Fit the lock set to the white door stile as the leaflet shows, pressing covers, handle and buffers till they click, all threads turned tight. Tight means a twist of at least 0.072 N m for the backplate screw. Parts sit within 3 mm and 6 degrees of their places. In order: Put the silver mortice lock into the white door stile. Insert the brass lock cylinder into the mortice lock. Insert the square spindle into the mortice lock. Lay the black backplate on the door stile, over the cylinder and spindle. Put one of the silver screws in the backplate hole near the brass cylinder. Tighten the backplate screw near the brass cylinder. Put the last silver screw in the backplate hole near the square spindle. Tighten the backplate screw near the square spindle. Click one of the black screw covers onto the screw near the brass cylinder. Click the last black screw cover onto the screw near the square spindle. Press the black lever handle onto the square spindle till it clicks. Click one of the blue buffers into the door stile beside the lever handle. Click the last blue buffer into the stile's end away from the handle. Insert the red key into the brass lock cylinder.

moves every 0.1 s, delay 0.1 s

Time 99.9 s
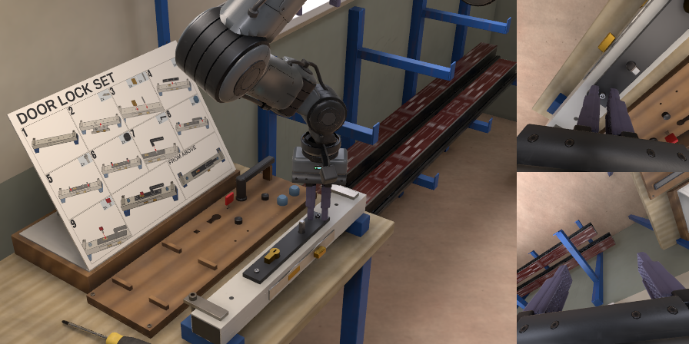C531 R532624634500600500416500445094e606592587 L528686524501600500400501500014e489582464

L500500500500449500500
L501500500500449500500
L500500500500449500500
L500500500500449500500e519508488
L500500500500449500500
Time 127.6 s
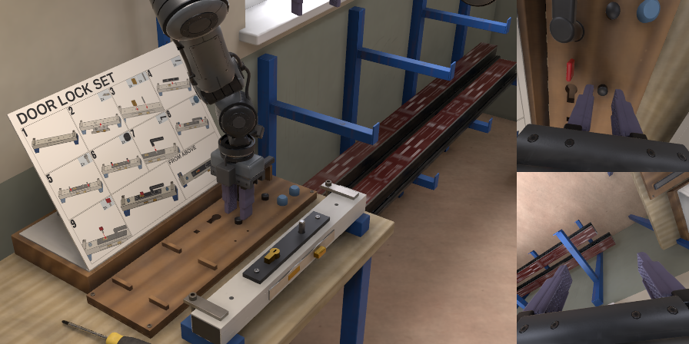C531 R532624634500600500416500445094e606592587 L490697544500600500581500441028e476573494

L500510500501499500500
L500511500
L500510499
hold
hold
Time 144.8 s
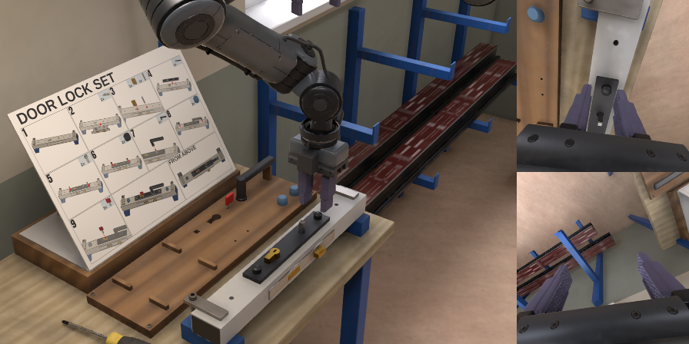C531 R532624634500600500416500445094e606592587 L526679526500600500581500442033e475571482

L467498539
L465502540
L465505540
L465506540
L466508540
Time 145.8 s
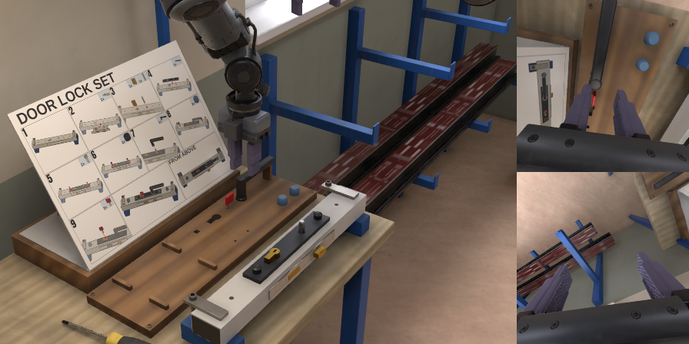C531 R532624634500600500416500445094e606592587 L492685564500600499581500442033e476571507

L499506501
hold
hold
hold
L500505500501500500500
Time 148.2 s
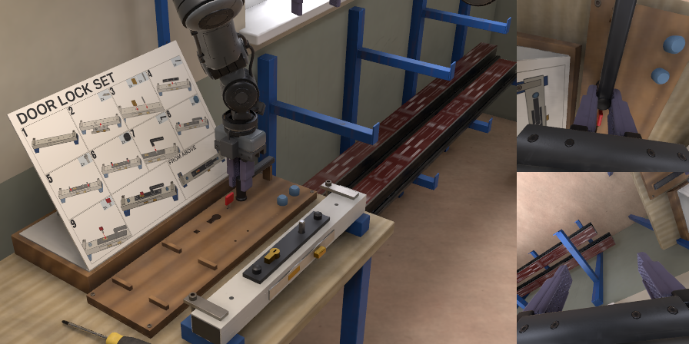C531 R532624634500600500416500445094e606592587 L491695566500600500581500441020e481576511

L501488499
L502483496
L506482489
L513480476
L517477467
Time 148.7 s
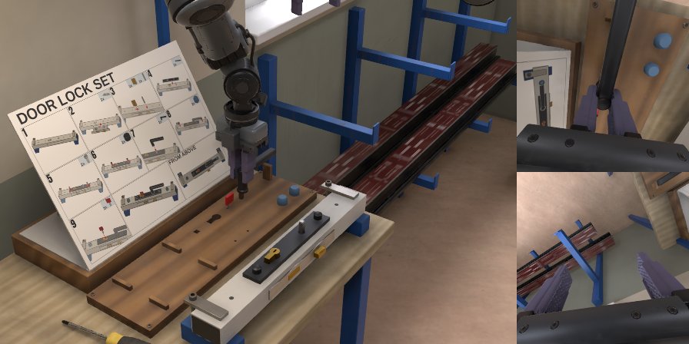C531 R532624634500600500416500445094e606592587 L493689563499600500581501441020e477572506

L520477461
L522480459
L523482459
L522483459
L522484458
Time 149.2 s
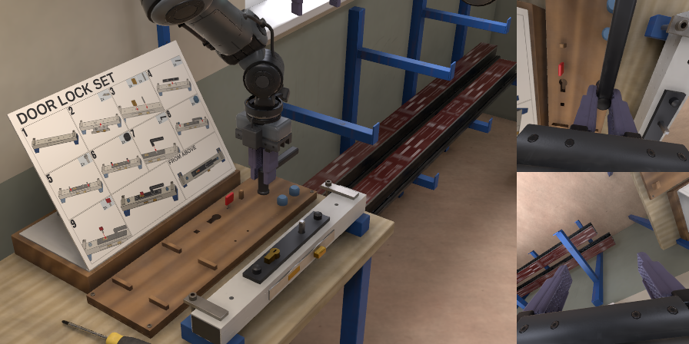C531 R532624634500600500416500445094e606592587 L504677542499600500581501441020e471565488

L522485459
L522488460
L520491464
L516495470
L512499477
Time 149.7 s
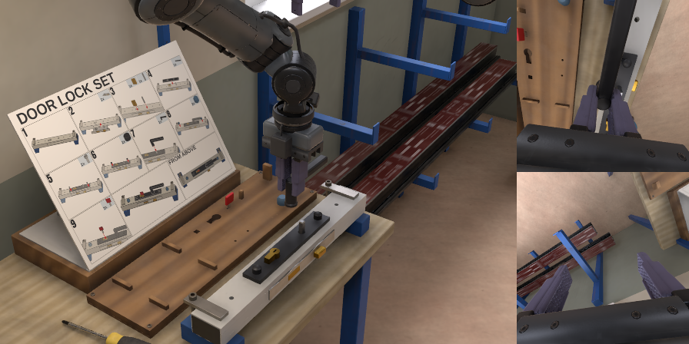C531 R532624634500600500416500445094e606592587 L516669520499600500581501442020e470559472

L507503487
L503506495
hold
L500501500
hold
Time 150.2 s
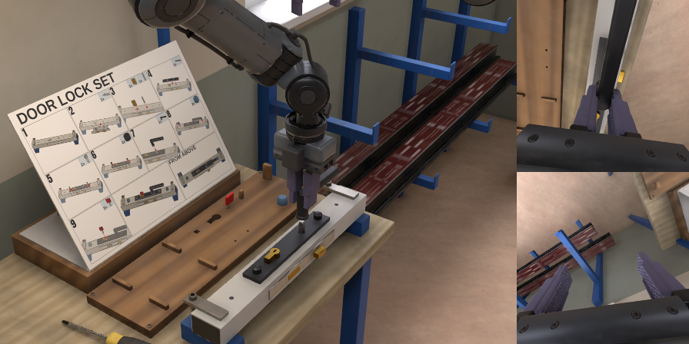C531 R532624634500600500416500445094e606592587 L520671513500600500581500441020e471559469

hold
L500504500
L500508500
L501508500
L500506501
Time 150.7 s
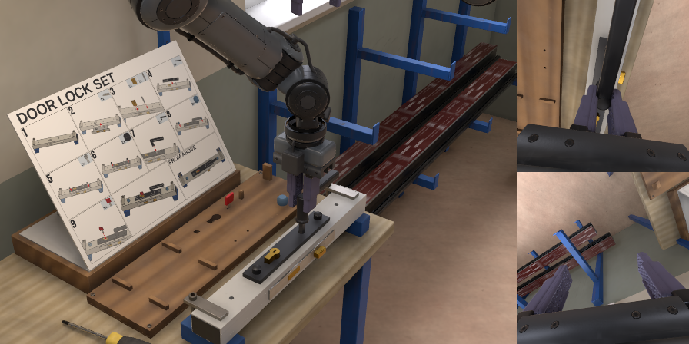C531 R532624634500600500416500445094e606592587 L520673513500600500581500442020e472560469

L500503500
hold
hold
hold
L500505501
L500511500
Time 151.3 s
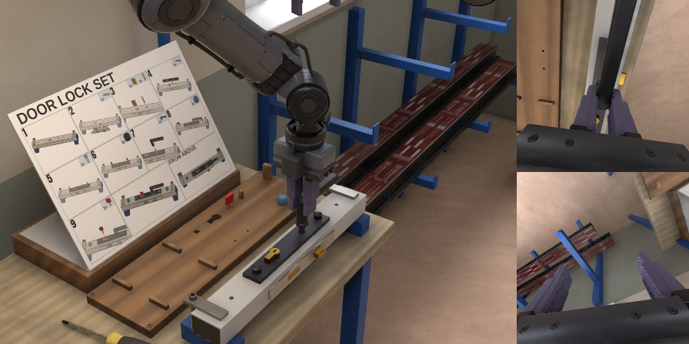C531 R532624634500600500416500445094e606592587 L520674513500600500581500441020e472561469

L500514500
L500515500
L500513500
L500515500
hold
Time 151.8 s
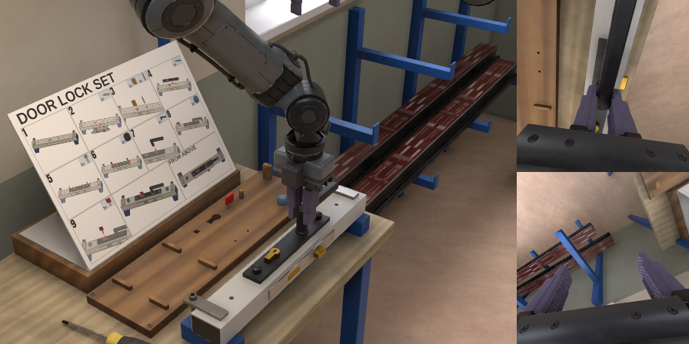C531 R532624633500600500416500445094e606592587 L520679513500600500581500441020e473563470

L502500501500500500500
hold
hold
hold
hold
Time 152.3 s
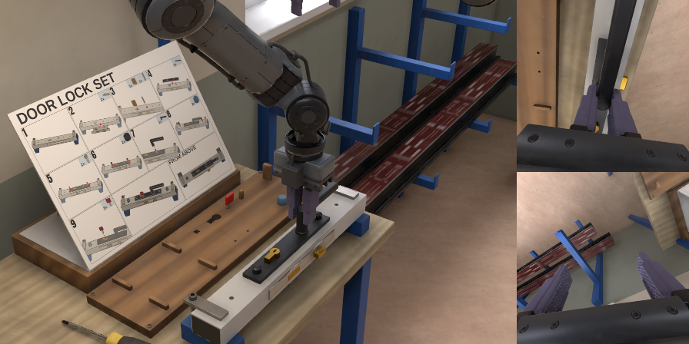C531 R532624634500600500416500445094e606592587 L520679513500600500581500441020e473563470

hold
L502499501
hold
L502498501
hold
hold
L502499501500500500514
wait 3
L500499500
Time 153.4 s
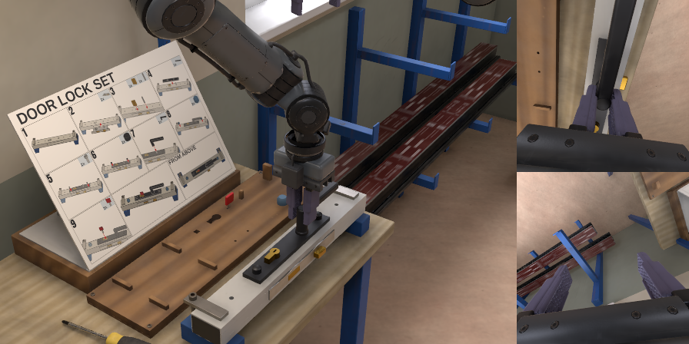C531 R532624634500600500416500445094e606592587 L520679513500600500581500441028e473563470

hold
hold
hold
L500493500
L500486500
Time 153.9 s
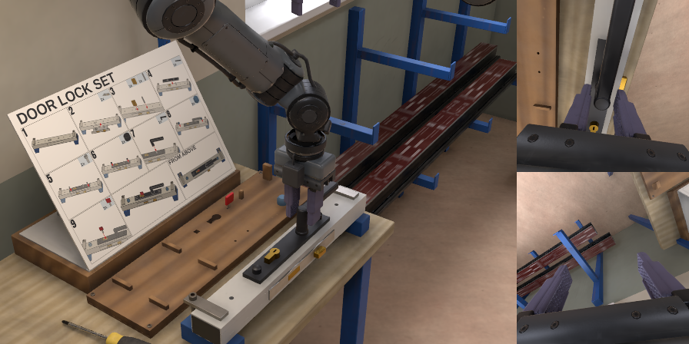C531 R532624634500600500416500445094e606592587 L520678513500600500581500441034e473563470

L500481500
L500480502
L500484509
L500491518
L500500531
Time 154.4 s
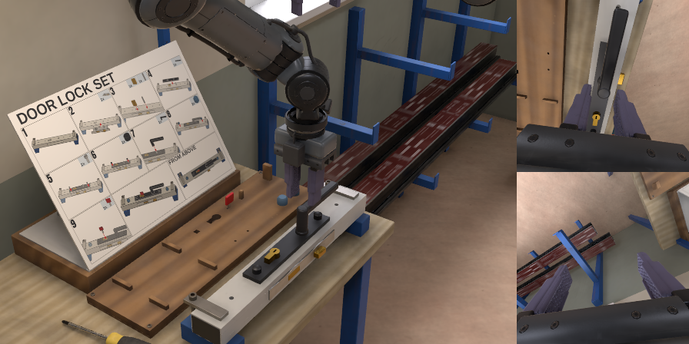C531 R532624633500600500416500445094e606592587 L520669516500600500581500441034e471559469

L501508542
L501513548
L501516547
L501518546
L501520546
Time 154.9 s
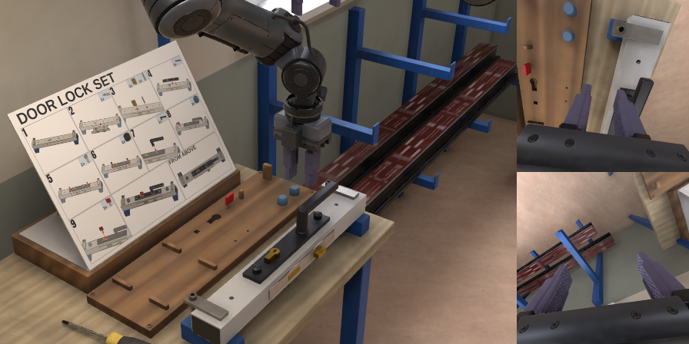C531 R532624634500600500416500445094e606592587 L520675540500600500581500441034e474570487

L501522546
L501523544
L501524540
L500523536
L500521528
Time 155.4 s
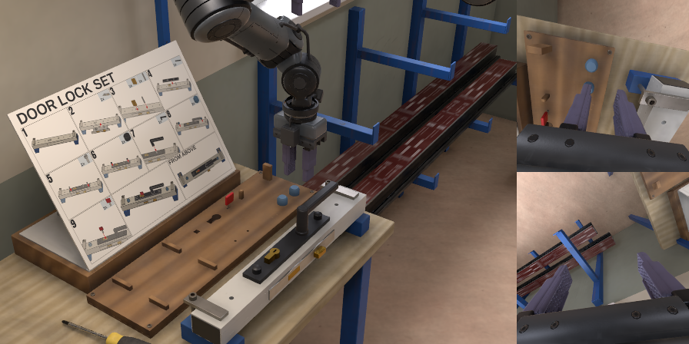C531 R532624634500600500416500445094e606592587 L521688564500600500581500441034e483579508

L500519520
L500515510
L500510504
L500505501
hold
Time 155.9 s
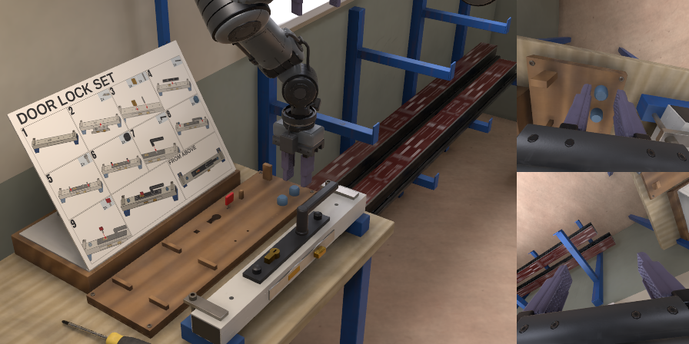C531 R532624634500600500416500445094e606592587 L521696572500600500581500441034e491583517

hold
hold
L499506499
L498511499
L499512499
L499511500
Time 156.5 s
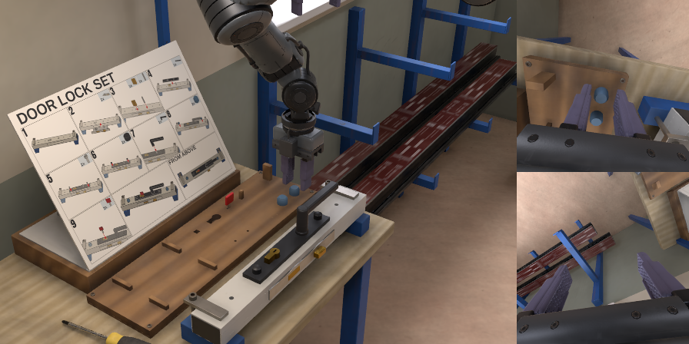C531 R532624634500600500416500445094e606592587 L520699571500600500581500441034e492584518

hold
hold
L499500500
L499500500500500500466
L500500500
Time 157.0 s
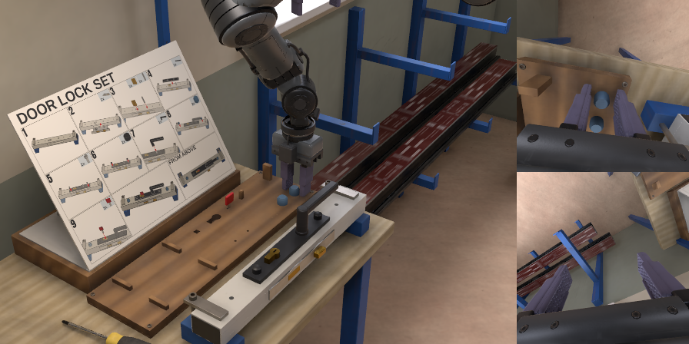C531 R532624634500600500416500445094e606592587 L520702571500600500581500441034e493585518

hold
hold
hold
hold
hold
hold
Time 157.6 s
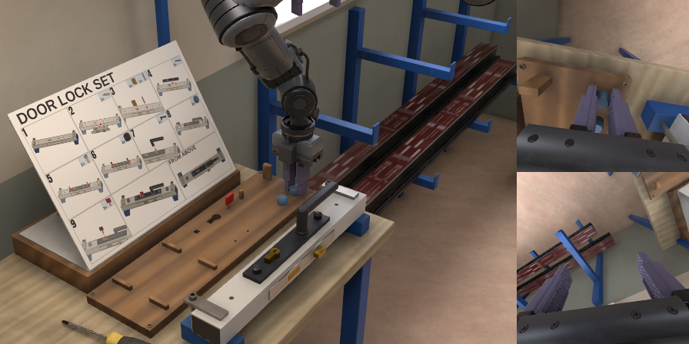C531 R532624634500600500416500445094e606592587 L520702571500600500581500441019e493585518

L500494500
L500486500
L501478498
L504473494
L510469485
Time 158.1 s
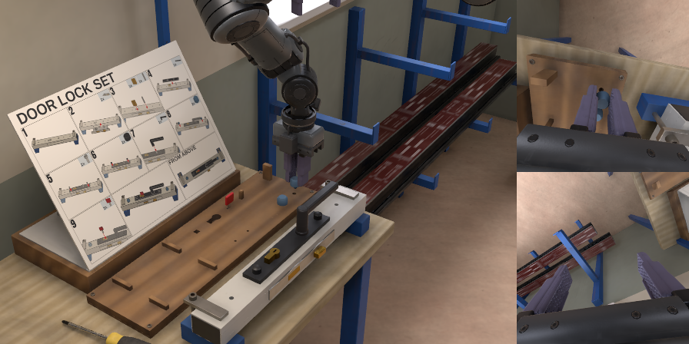C531 R532624634500600500416500445094e606592587 L521694571500600501581500441019e490583517

L516467475
L520471467499500500500
L523477463
L525484461
L524491462
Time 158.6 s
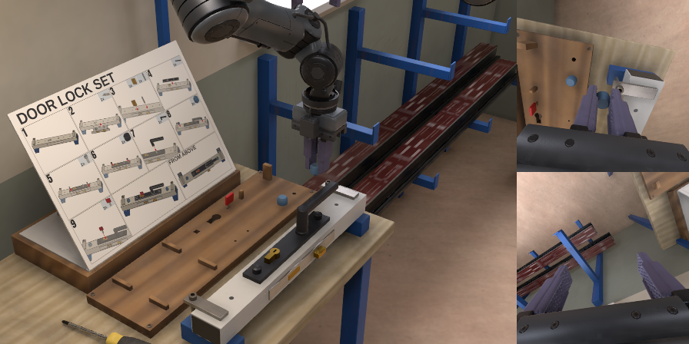C531 R532624634500600500416500445094e606592587 L531679555500600500581500441019e483579506

L520500468
L516508475
L510512484
L504512493
L499509495
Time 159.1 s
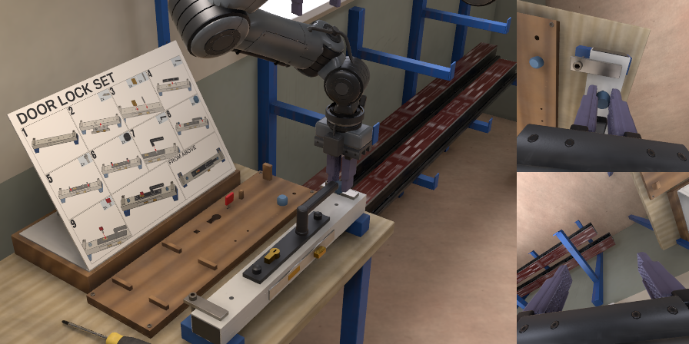C531 R532624634500600500416500445094e606592587 L539681541500600500581500441019e483581498

L496504495
L497501496
hold
hold
hold
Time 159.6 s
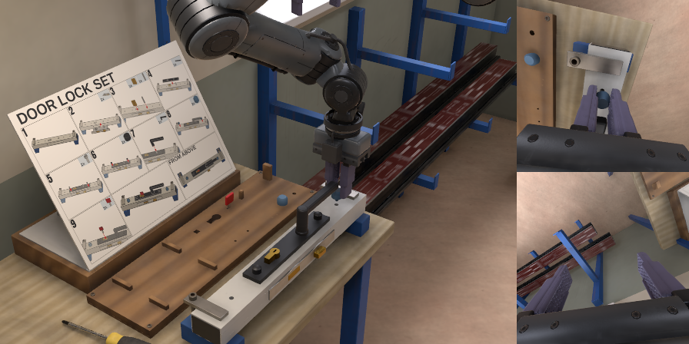C531 R532624634500600500416500445094e606592587 L539683539500600500581500441019e483581497

L500504501
L500508501
L500508500
L500507500
hold
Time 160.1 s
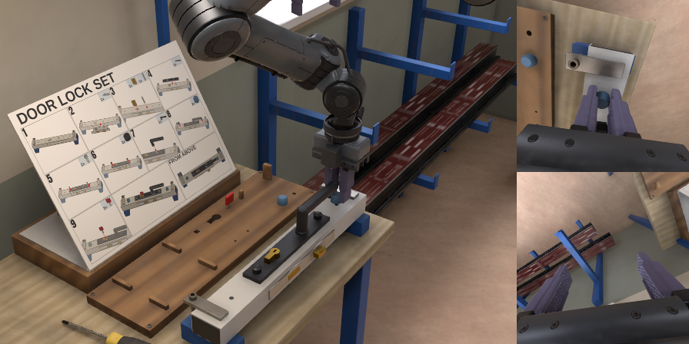C531 R532624634500600500416500445094e606592587 L538686539500600500581500441019e483582497

hold
L500500500
hold
L500501500
L500506500
L500510500
L499512500
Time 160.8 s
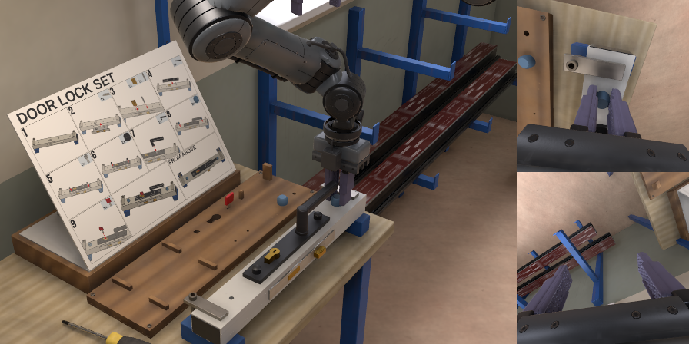C531 R532624634500600500416500445094e606592587 L539687539500600500581500441019e484582497

L499515500
L498516500
L499515500
L499511500
L499506500
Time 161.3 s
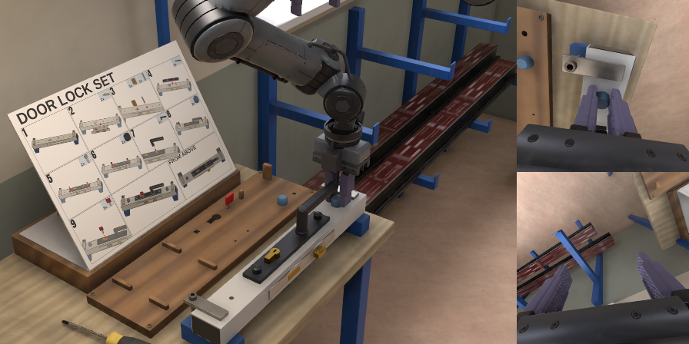C531 R532624633500600500416500445094e606592587 L539688539500600499581500441019e485583498

L499502500
L498499500
hold
hold
hold
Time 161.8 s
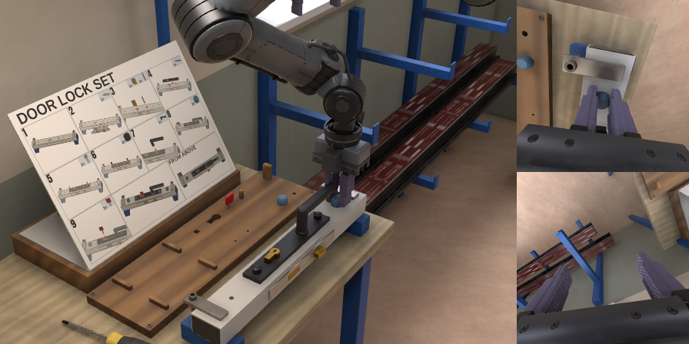C531 R532624634500600500416500445094e606592587 L539688539500600500581500441019e484583497

hold
L499499500500500500515
hold
hold
hold
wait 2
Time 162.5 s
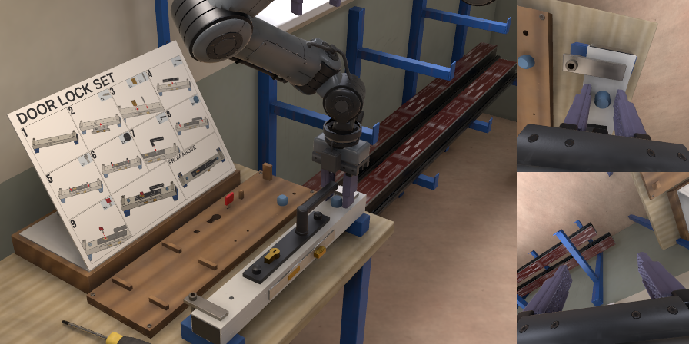C531 R532624634500600500416500445094e606592587 L538687539500600500581500441034e484582497

hold
hold
L501495502
L502490504
L501485504
L498483503
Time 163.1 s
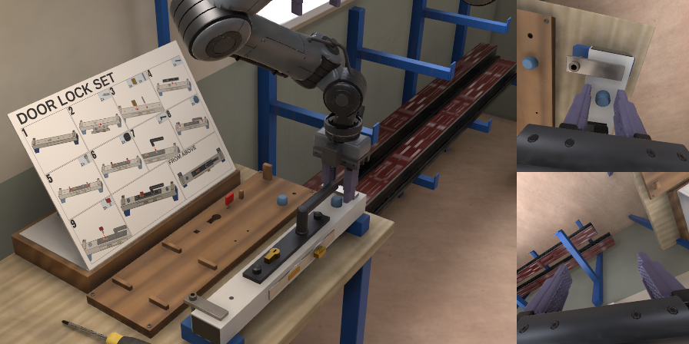C531 R532624634500600500416500445094e606592587 L539684541500600500581500441034e484582498

L487488510
L477496518
L467506525
L462513529
L463519529
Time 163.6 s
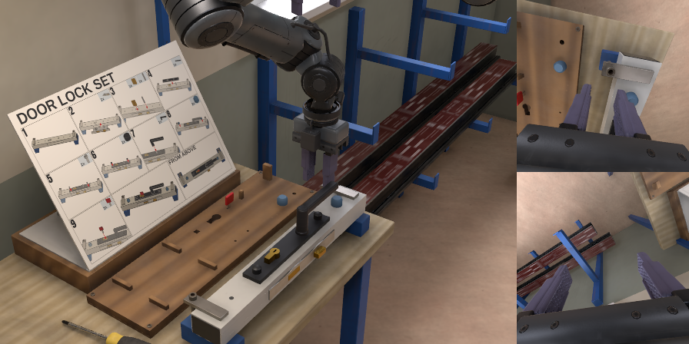C531 R532624634500600500416500445094e606592587 L527682550500600500581500441034e481578500

L467523526
L475523519
L483521513
L491517506
L497512502
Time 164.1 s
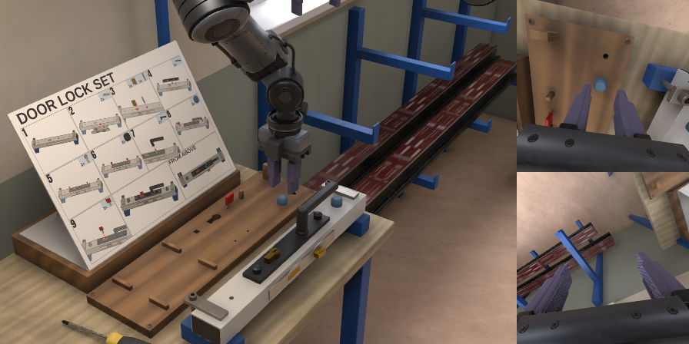C531 R532624634500600500416500445094e606592587 L513694561500600499581499441034e483579507

L499506500
hold
hold
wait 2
L500506501
L501512501
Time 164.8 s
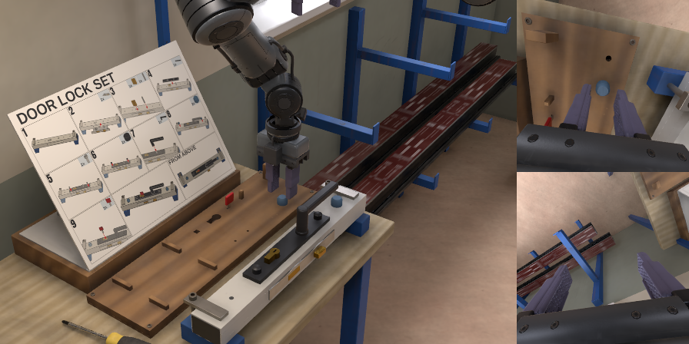C531 R532624634500600500416500445094e606592587 L512696561500600500581500441034e484580508

L501513501
L500510500
L500506500501500500500
hold
hold
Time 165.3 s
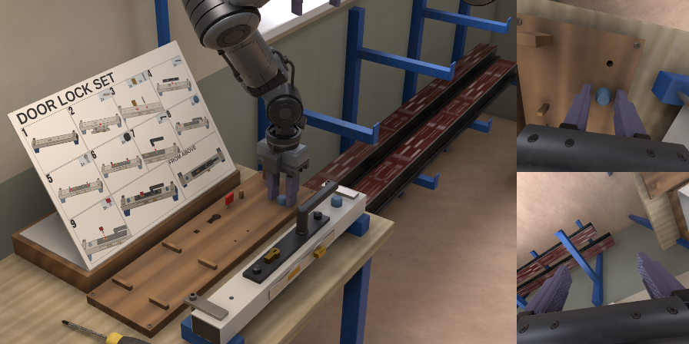C531 R532624634500600500416500445094e606592587 L513702561500600500581500441034e487583510

L500499500500500500466
hold
L500500500
hold
hold
